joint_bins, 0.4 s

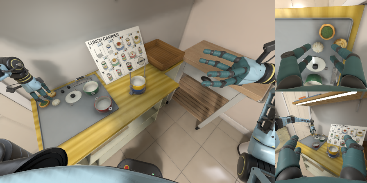R joints 25 26 11 113 -69 88 -128, 440 -154 354, 12 99 -7, 99 -13 -3, 112, tips 19 -66 131, 19 66 131, -19 66 131, -19 -66 131. L joints 79 93 -90 78 -87 79 32, 366 615 78, 0 -1 -100, 67 74 -1, 50, tips 18 33 131, 19 -33 131, -19 -33 131, -19 33 131. Torso joints 732. Base. Camera 127 16 566, 61 12 -78, 20 -98 0

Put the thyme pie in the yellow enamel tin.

128 128 128 128 128 128 128 255 128 128 128 128 128 128 128 128 128 128 128 128 118 122 122 104 140 115 111 115 128 128 128 128 128 128 128 128 128 128 128 128 128 128 128 128
